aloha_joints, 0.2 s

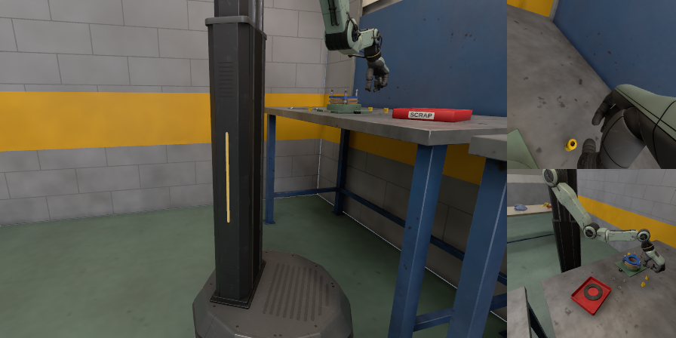R joints -67 35 68 -9 -68 15, 369 662 955, -1 -2 -100, 60 80 -2, 16, tips 22 32 129, 23 81 130, 8 52 90, -13 48 80. Torso joints 746. Base. Camera 151 -890 942, -24 94 -26, 97 25 1
[-1.173, 0.604, 1.193, -0.154, -1.193, 0.262, 0.14, 0.022, 0.032, 0.129, 0.023, 0.081, 0.130, 0.008, 0.052, 0.090, -0.013, 0.048, 0.080, 0.746, 0.000, 0.000, 0.000]

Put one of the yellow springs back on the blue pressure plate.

[-1.169, 0.588, 1.132, -0.145, -1.100, 0.244, 0.14, 0.022, 0.032, 0.129, 0.023, 0.081, 0.131, 0.008, 0.053, 0.090, -0.013, 0.048, 0.080, 0.746, 0.000, 0.000, 0.000]
